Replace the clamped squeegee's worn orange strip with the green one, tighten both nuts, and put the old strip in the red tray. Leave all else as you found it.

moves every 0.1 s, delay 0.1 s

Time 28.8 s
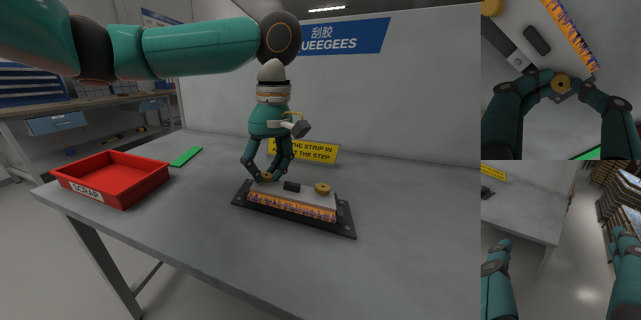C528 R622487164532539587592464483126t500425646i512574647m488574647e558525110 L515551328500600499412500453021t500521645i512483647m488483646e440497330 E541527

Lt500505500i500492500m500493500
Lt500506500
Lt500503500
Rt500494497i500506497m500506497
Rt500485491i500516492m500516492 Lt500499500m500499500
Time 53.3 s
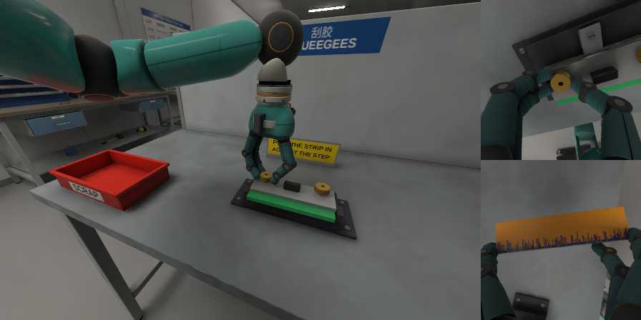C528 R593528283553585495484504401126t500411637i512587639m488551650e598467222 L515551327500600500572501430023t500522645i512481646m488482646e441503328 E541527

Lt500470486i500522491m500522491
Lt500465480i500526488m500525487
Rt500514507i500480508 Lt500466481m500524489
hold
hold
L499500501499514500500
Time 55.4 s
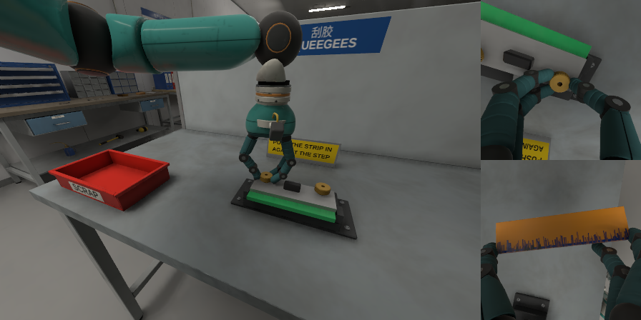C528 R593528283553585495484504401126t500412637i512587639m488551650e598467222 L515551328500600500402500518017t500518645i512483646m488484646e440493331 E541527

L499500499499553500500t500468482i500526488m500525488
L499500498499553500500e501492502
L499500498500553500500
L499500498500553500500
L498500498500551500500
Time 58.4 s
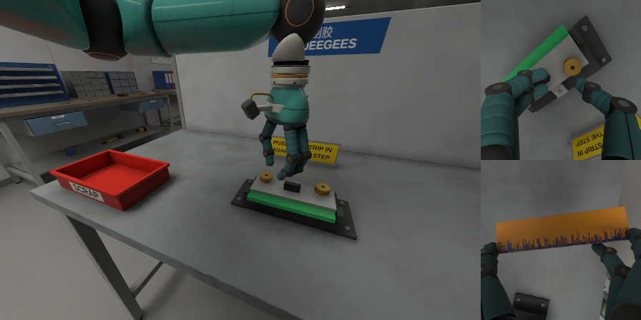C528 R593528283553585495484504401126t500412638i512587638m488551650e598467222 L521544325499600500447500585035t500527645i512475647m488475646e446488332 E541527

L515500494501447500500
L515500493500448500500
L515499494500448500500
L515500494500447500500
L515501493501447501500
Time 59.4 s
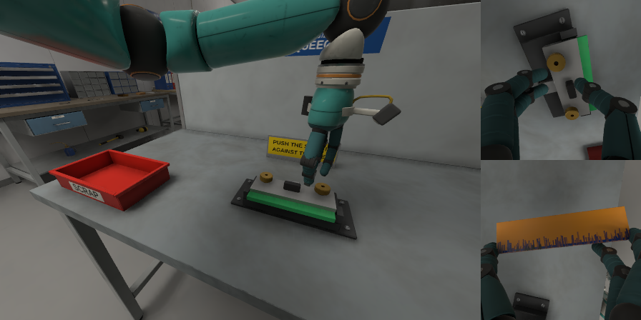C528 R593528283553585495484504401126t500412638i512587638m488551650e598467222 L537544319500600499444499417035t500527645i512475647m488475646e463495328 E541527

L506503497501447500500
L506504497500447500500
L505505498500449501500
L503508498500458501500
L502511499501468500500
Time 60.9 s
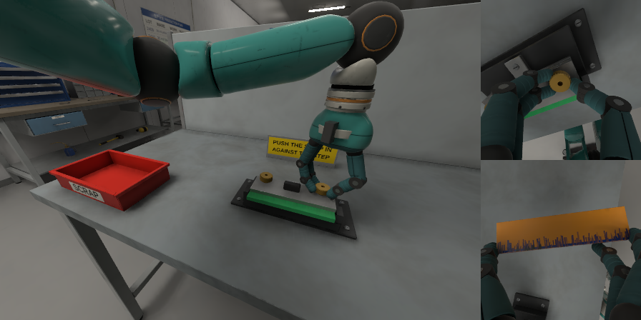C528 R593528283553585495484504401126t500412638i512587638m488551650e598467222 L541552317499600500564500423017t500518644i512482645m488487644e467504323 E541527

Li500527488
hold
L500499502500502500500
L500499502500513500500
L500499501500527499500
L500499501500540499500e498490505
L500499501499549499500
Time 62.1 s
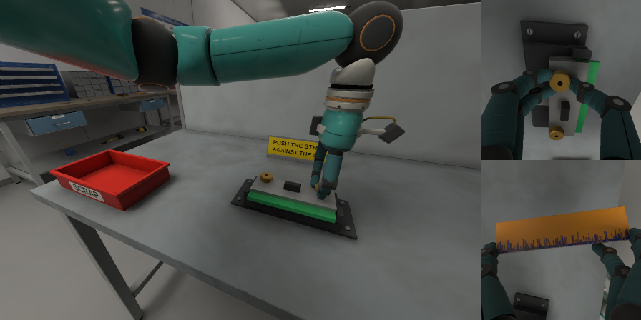C528 R593528283553585495484504401126t500412638i512587638m488551650e598467222 L540552317499600500455500411016t500518644i512482646m488487645e466498326 E541527

L501500498499553500500t500470484i500527488m500520491
L501500498499553500500
L501499497499553500500
L500499497499553500500
L500500497499554500500
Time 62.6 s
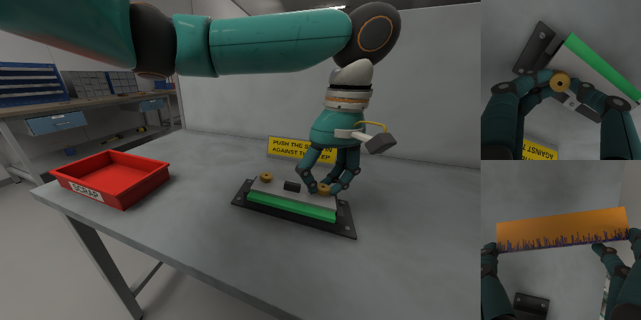C528 R593528283553585495484504401126t500412638i512587638m488551650e598467222 L540552318500600500401500489016t500518644i512482646m488486645e466494327 E541527

L499500496499554500500
L499500496499553500500e501491502
L498500496499553501500
L498500496500553501500
L497500496500553500500
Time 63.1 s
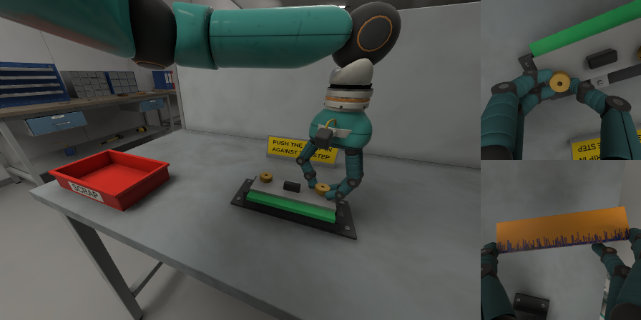C528 R593528283553585495484504401126t500412638i512587638m488551650e597467222 L541552318500600500436500577016t500518644i512482646m488486645e467490328 E541527

Ri500479509 L497500497499553500500
L496500497499551501500
L496500498500549501500
L496500498500544501500
L496500499500539500500
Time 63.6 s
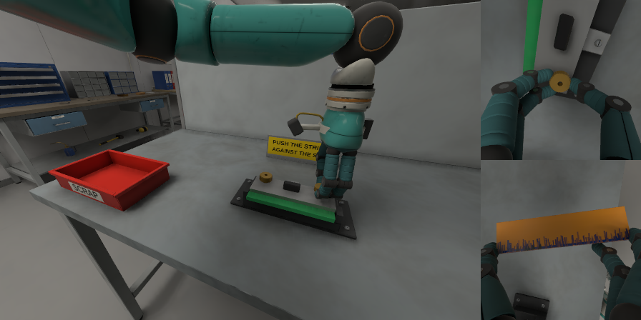C528 R593528283553585495484504401126t500412638i512587638m488551650e597467222 L541552317500600500527500596016t500518644i512482646m488487644e467488328 E541527

L495500499500537500500
L495500500500535501500t500476489i500521491m500513494e499494502
L495500500500530501500t500491497i500507498m500504498
L495500501500524501500t500501500i500499500m500498500
L495500502500515501500t500502500i500498500m500496501
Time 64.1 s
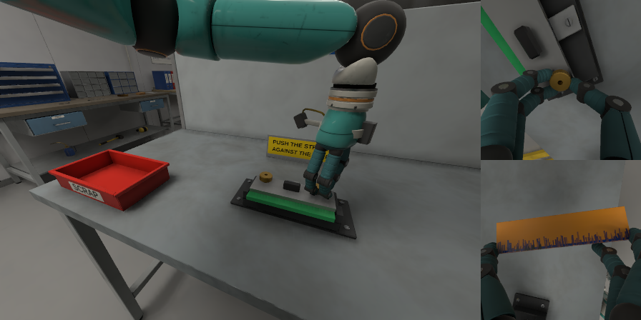C528 R593528283553585495484504401126t500412638i512587638m488551650e597467222 L541551316500600499580500560016t500519644i512482646m488490644e467486328 E541527

Lt500503500i500497500m500494501
Lt500503500i500496500m500494501
Lt500504500i500495500m500489501
Lt500505500m500487501
Lt500505500m500491501
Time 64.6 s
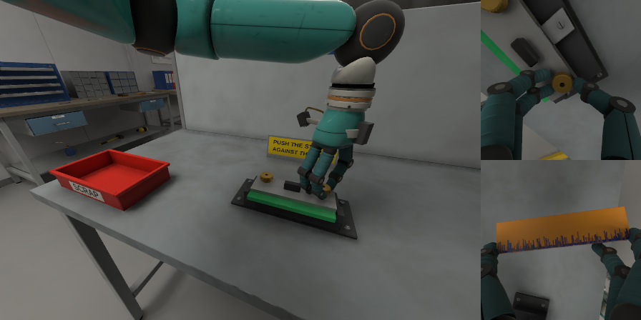C528 R593528283553585495484504401126t500412638i512587638m488551650e598467222 L541551317499600500587501549027t500524645i512477646m488483645e467486329 E541527

L500499500t500501501m500496501
L500496500i500499501m500500501
L500492500t500498500
L497485502501499499500t500499500
L492479503502497498500t500504500i500496500m500496500
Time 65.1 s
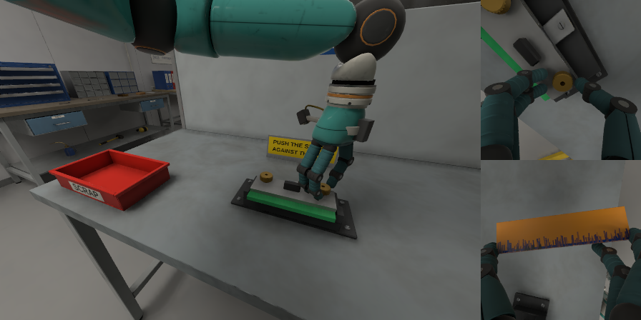C528 R593528283553585495484504401126t500412638i512587638m488551650e598467222 L540550317499600500587501549036t500527646i512475647m488474647e467485329 E541527

L482475507504493497500t500513500i500487500m500487500
L471474511507489496500t500517500i500483500m500483500
L460474515509485494500
L453475517510483492500
L450475519510482491500
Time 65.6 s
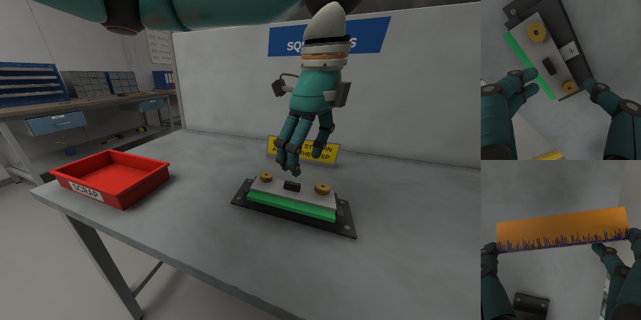C528 R593528283553585495484504401126t500412638i512587638m488551650e598467222 L528537322506599510578489562064t500541646i512460647m488460647e452477333 E541527

L450475519510482490500
L450475518510482489500
L451475518509482489500
L454477517508484489500
L460480515507486490500
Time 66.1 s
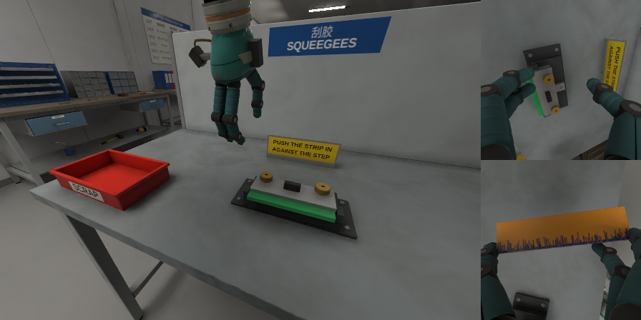C528 R593528283553585495484504401126t500412638i512587638m488551650e598467222 L501523332518593533548462579069t500544646i512458647m488458647e417465329 E541527

L471486511505490493500
L482491507503494496500
L492496504501497498500
hold
hold
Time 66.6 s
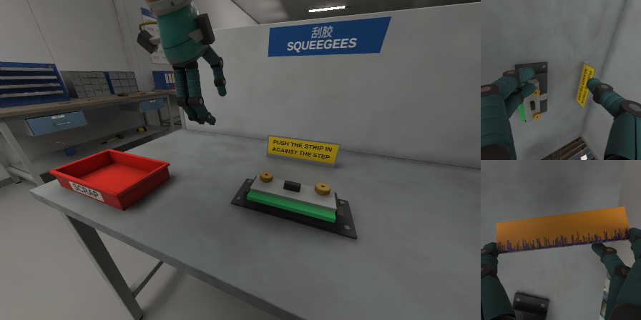C528 R593528283553585495484504401126t500412638i512587638m488551650e598467222 L487516338523587544529451582069t500544646i512458647m488458647e400456319 E541527

L500500500
hold
B500501504
B500502511
B500503519
B501505527
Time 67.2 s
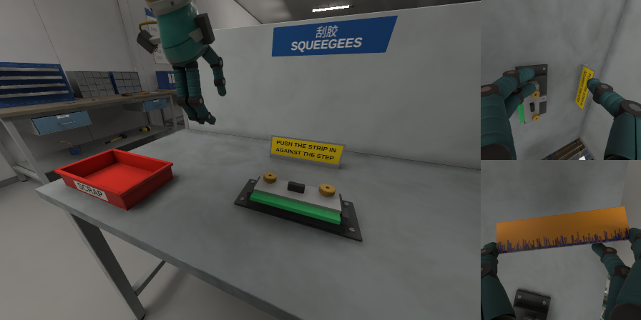C528 R593528283553585495484504401126t500412638i512587638m488551650e598467221 L487516338523587544529451582069t500544646i512458647m488458647e401456319 E541527

B501506535
B501507542
B501508548
B501510554
B500511560
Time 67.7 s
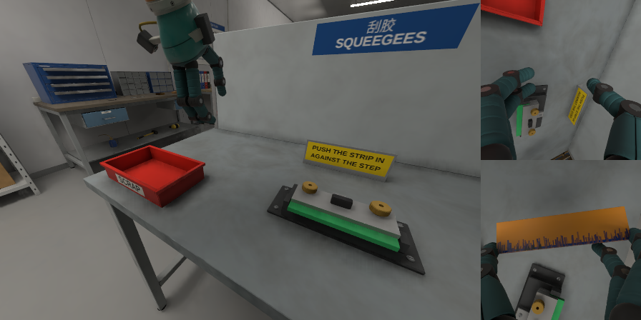C528 R593528283553585495484504401126t500412638i512587638m488551650e598467219 L487516338523587544529451582069t500544646i512458647m488458647e402456320 E541527

B500512566
Rt500513506 B501512570
B501513574
L500500500 B501513577
B501514580
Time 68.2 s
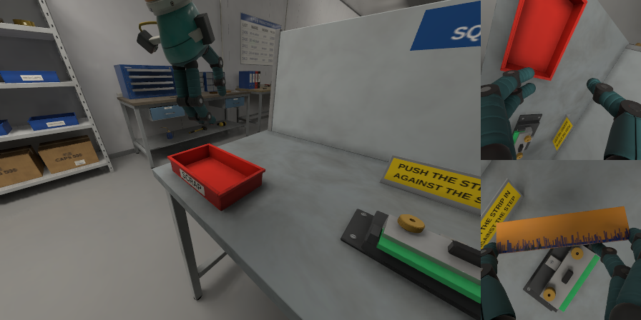C528 R593528283553585495484504401126t500412637i512587638m488551650e598467218 L487516338523587544529451582069t500544646i512458647m488458647e404456321 E541527

B501514581
B501515582
B501515583
B501514582
B501514581
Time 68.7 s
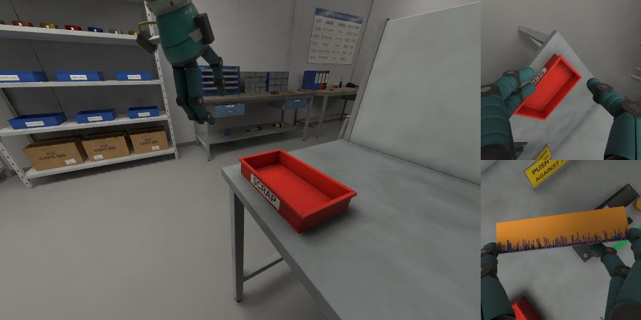C528 R593528283553585495484504401126t500412637i512587638m488551650e599467218 L487516338523587544529451582069t500544646i512458647m488458647e404456321 E541527

B501514579
B500513576
B500513572
B501512568
B501511563
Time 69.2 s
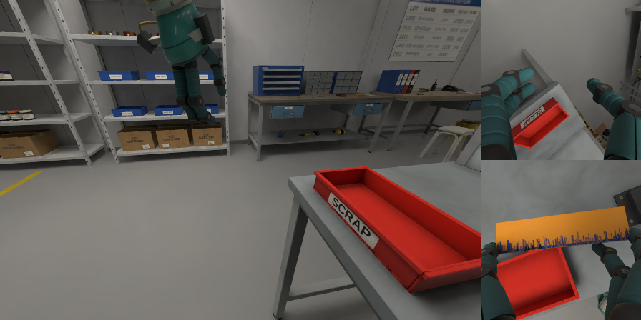C528 R593528283553585495484504401126t500412637i512587638m488551650e599467219 L487516338523587544529451582069t500544646i512458647m488458647e403456320 E541527

B501510558
B501509552
B501508546
B501507538
B500505531
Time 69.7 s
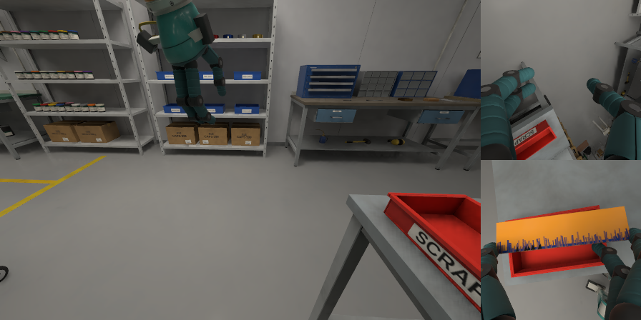C528 R593528283553585495484504401126t500412637i512587638m488551650e598467220 L487516338523587544529451582069t500544646i512458647m488458647e402456320 E541527

B500504524
B500503516
B500502508
hold
hold
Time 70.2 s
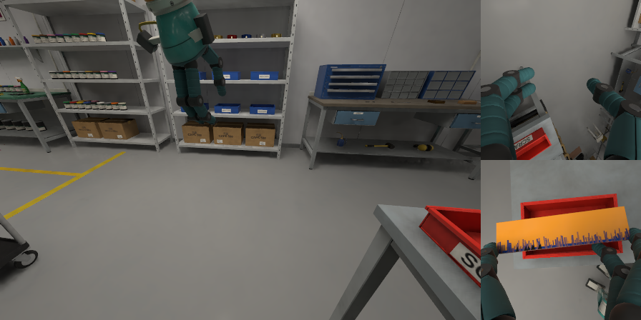C528 R593528283553585495484504401126t500412637i512587638m488551650e598467222 L487516338523587544529451582069t500544646i512458647m488458647e400456319 E541527

R501501499
R503507498500500503500
R506515497501501506500
R511525494501502511500
R514534491502502515500
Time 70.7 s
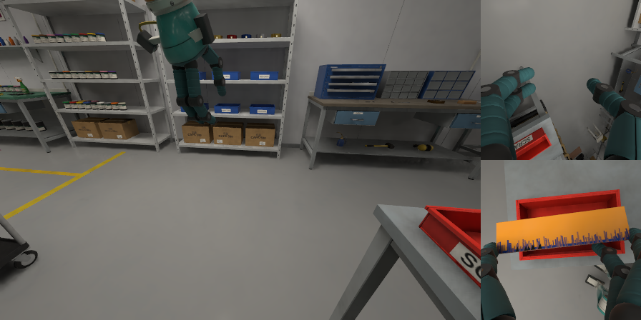C528 R595533282547588495483504402126t500412637i512587638m488551650e599469220 L487516338523587544529451582069t500544646i512458647m488458647e400456319 E541527

R515537491502502517500
R514536492502502519500
R509531496503501522500
R505527498504501524500
R502523500504500524500
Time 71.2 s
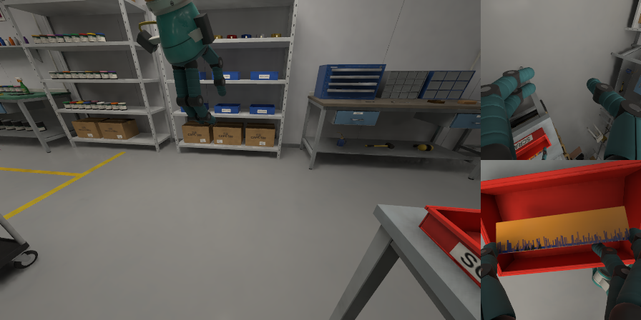C528 R600552278512599498479500402126t500412637i512587638m488551650e606481208 L487516338523587544529451582069t500544646i512458647m488458647e400456319 E541527

R501521500504500522500
R498516501503500516500
R496512501502500510500
R495508501501500507500
R495508501501500505500
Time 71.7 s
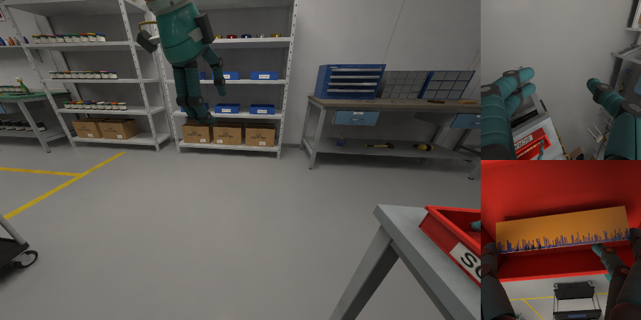C528 R599562278481598503479499402126t500412637i512587638m488551650e606490203 L487516338523587544529451582069t500544646i512458647m488458647e400456319 E541527

R496506501501500504500
R497504500500500503500t500510505i500484507
Rt500503502i500495503
R500501500t500499500i500501500m500501500
Rt500498499i500502498m500503500
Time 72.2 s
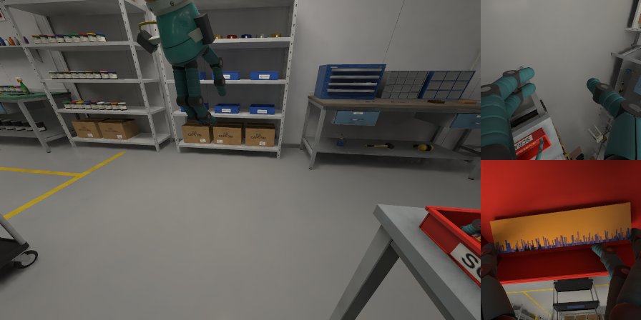C528 R597564278476597503479498402126t500411637i512588638m488551650e605493204 L487516338523587544529451582069t500544646i512458647m488458647e400456319 E541527

Rt500498499i500503498m500504501
Rt500497498i500504497m500505501
R500500500t500495495i500513492m500526493
Rt500494494m500534486
Rt500497497i500508494m500531485
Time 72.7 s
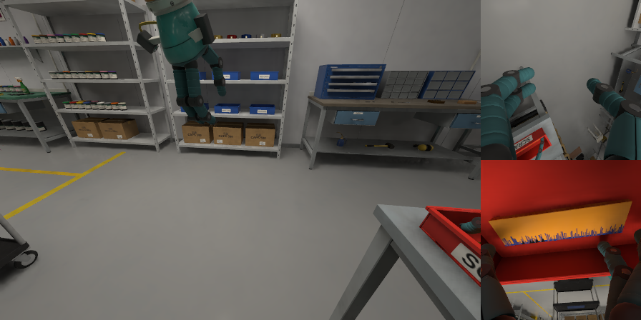C528 R597564278476597503479498402126t500406634i512598632m488566649e605493204 L487516338523587544529451582069t500544646i512458647m488458647e400456319 E541527

Rt500501500i500501499
Ri500497502m500509494
Rt500502502i500495503
Ri500493504
Ri500493504
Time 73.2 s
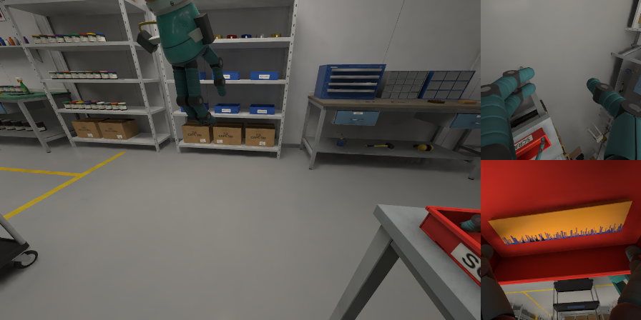C528 R597564278476597503479498402126t500406633i512598631m488591635e605493204 L487516338523587544529451582069t500544646i512458647m488458647e400456319 E541527

hold
hold
R500497500500500499500
R500493500500500497500i500499500
R500487500499500494500
R499482499498500492500
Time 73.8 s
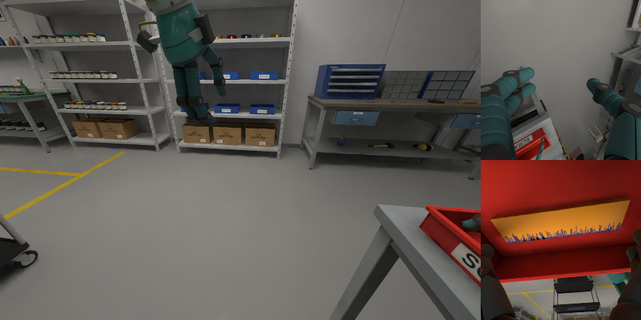C528 R597563278478597503479499402126t500406633i512593635m488592635e606492203 L487516338523587544529451582069t500544646i512458647m488458647e400456319 E541527

R498475500498500489500
R496471500498500485500
R492468501497500482500
R488467501497500480500
R485465501497500478500
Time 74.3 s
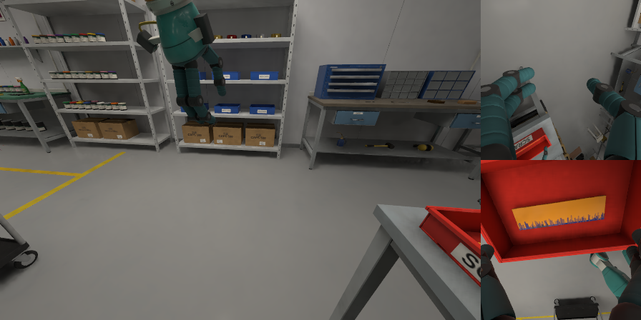C528 R596549279502600500479500402126t500406633i512592634m488592635e607481206 L487516338523587544529451582069t500544646i512458647m488458647e400456319 E541527

R484465501496500477500
R485468502496500479500
R487473502497499483500
R491481501498500488500e488482517
R495489500498500492500e491485512
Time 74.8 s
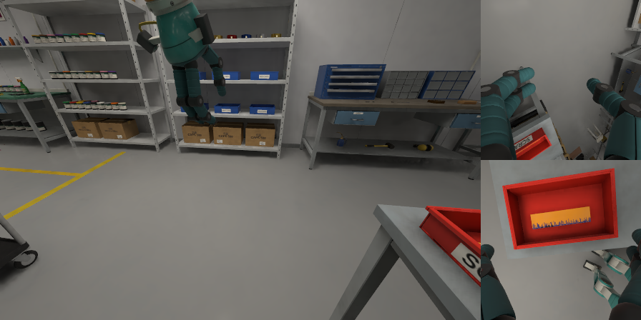C528 R589530280540592495480503402126t500406633i512592634m488592635e601468218 L487516338523587544529451582069t500544646i512458647m488458647e400456319 E541527

R498495500499500496500e495492507
R499499500
hold
hold
hold
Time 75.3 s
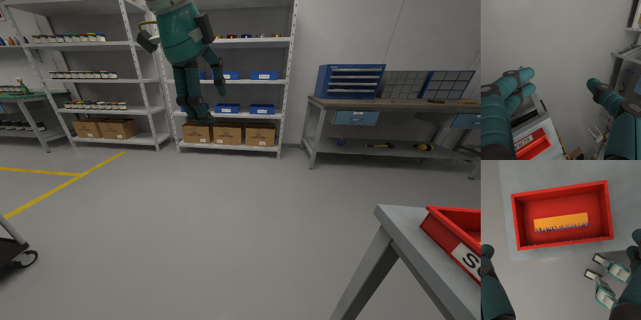C528 R588527280546588493480503402126t500406633i512592634m488592635e598464221 L487516338523587544529451582069t500544646i512458647m488458647e400456319 E541527

hold
hold
hold
hold
hold
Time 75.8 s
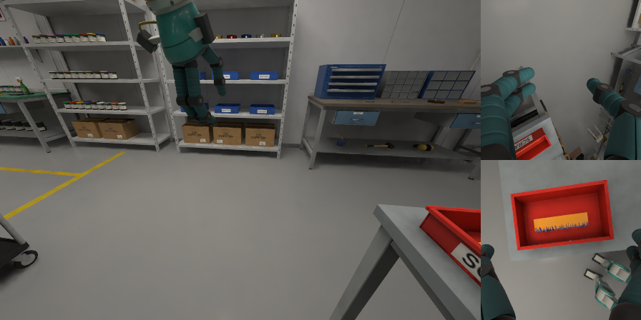C528 R588527280546588493480503402126t500406633i512592634m488592635e598464221 L487516338523587544529451582069t500544646i512458647m488458647e400456319 E541527

hold
hold
hold
hold
hold
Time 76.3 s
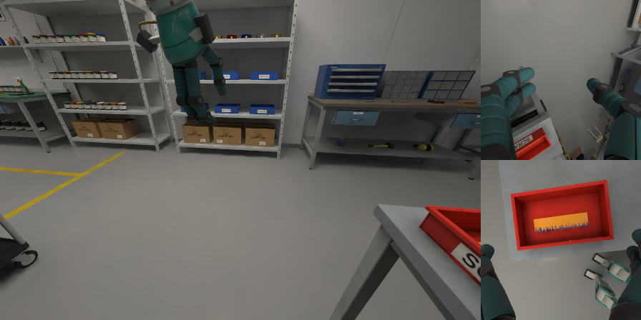C528 R588527280546588493480503402126t500406633i512592634m488592635e599464221 L487516338523587544529451582069t500544646i512458647m488458647e400456319 E541527

done
